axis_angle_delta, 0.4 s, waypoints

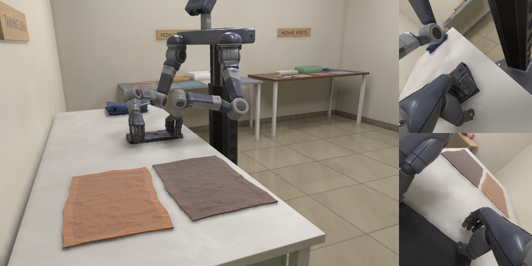R 545 8 832, 4 -3 -100, 43 90 -1, 36, tips 15 22 124, 21 73 125, 4 72 125, -12 73 121, -28 74 109. L 372 96 834, 0 0 -100, 43 90 0, 36, tips 15 -21 124, 21 -72 126, 4 -73 125, -12 -73 122, -27 -75 109. Base. Camera 1406 1271 1301, -68 -67 -28, -69 72 -3

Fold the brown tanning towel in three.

right position: 0.8 1.8 0.8; rotation: 0.88 -0.48 -0.04 0.8; gripper: 3.6; thumb: 0.0 -0.1 0.0; index: 0.0 0.0 0.0; middle: 0.0 0.0 0.0; ring: 0.0 0.0 0.0; little: 0.0 0.0 0.0
left position: 0.9 1.8 0.8; rotation: 0.75 -0.64 -0.18 0.1; gripper: 3.6; thumb: 0.0 0.0 0.0; index: 0.0 0.0 0.0; middle: 0.0 -0.1 0.0; ring: -0.1 0.0 0.1; little: -0.1 0.1 0.0
base: 0.0 0.0 0.0
